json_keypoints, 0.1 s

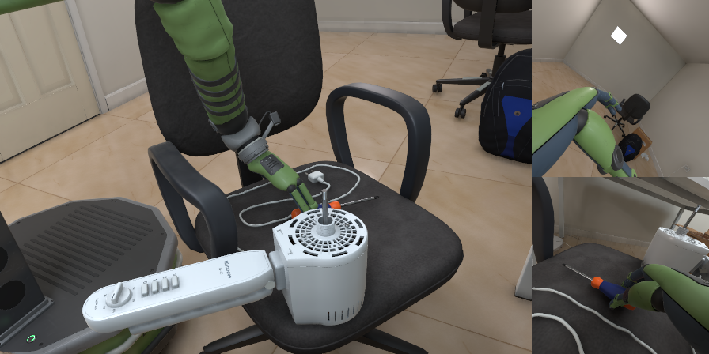R 218 -625 448, 21 -15 -97, -46 -89 4, 12, tips 29 56 144, 21 90 146, 6 76 146. L 533 -87 1014, 38 -88 -27, -92 -36 -12, 118, tips 15 27 141, 23 -110 144, 6 -110 144. Camera -432 -980 987, 72 47 -52, 50 -86 -10
{"right": {"points": [193.0, -606.4, 563.7, 225.7, -610.4, 447.1, 211.0, -638.8, 448.4], "thumb": [28.6, 55.7, 143.7], "index": [20.7, 89.9, 145.6], "middle": [6.0, 75.5, 145.8]}, "left": {"points": [487.0, 19.5, 1046.5, 468.9, -111.6, 1006.0, 596.6, -61.5, 1022.1], "thumb": [15.1, 27.5, 140.9], "index": [23.2, -110.2, 143.8], "middle": [6.1, -110.3, 143.7]}}

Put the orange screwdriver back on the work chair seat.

{"right": {"points": [193.0, -606.3, 563.4, 232.6, -597.0, 446.3, 204.1, -652.3, 448.8], "thumb": [19.6, 22.7, 146.7], "index": [20.7, 96.9, 145.6], "middle": [6.0, 93.5, 146.8]}, "left": {"points": [487.1, 19.4, 1046.5, 469.0, -111.8, 1006.0, 596.6, -61.7, 1022.1]}}
